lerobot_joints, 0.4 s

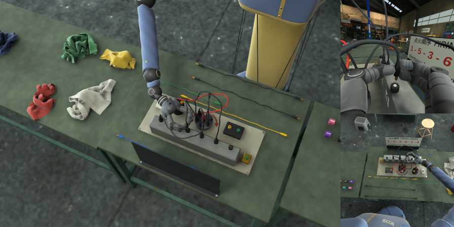R joints 47 50 -78 86 0 37 143, 838 -125 1032, 32 94 -7, 95 -32 4, 7, tips 0 -16 158, 15 13 160, -15 15 161. Torso joints 931. Base. Camera 1469 322 2623, -36 -31 -88, -51 86 -9
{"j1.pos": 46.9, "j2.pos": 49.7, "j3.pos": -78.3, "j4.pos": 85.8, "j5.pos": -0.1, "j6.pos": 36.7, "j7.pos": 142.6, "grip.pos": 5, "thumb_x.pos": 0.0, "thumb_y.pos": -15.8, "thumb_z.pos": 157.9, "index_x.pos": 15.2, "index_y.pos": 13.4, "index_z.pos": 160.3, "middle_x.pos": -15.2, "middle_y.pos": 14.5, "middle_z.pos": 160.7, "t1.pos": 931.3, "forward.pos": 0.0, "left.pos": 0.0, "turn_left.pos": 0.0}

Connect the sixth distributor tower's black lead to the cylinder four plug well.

{"j1.pos": 46.8, "j2.pos": 49.4, "j3.pos": -78.2, "j4.pos": 85.8, "j5.pos": -0.1, "j6.pos": 36.0, "j7.pos": 142.5, "grip.pos": 0, "thumb_x.pos": 0.0, "thumb_y.pos": -8.2, "thumb_z.pos": 153.9, "index_x.pos": 15.2, "index_y.pos": 6.8, "index_z.pos": 156.8, "middle_x.pos": -15.2, "middle_y.pos": 6.9, "middle_z.pos": 156.6, "t1.pos": 931.3, "forward.pos": 0.1, "left.pos": 0.0, "turn_left.pos": 0.0}
